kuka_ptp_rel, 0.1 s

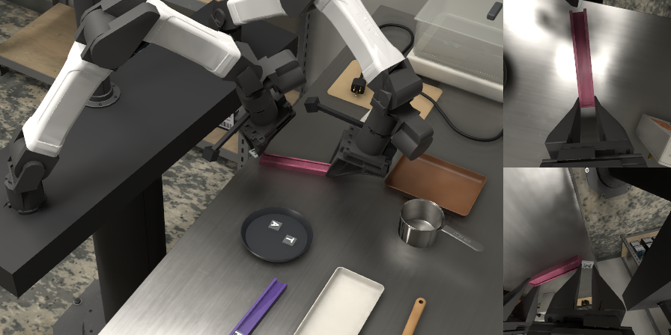R joints 55 35 94 30 75 -17, 290 86 32, -1 44 -90, -97 22 13, 19. L joints 15 55 65 71 81 37, 429 146 13, -23 -11 -97, -39 92 -1, 25. Camera 964 -940 1150, -40 60 -69, 82 58 3

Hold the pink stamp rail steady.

R: PTP_REL {A1 -0.01, A2 0.42, A3 0.00, A4 -0.24, A5 0.00, A6 -0.15}
R: GRIP(8.8)
L: GRIP(20.9)
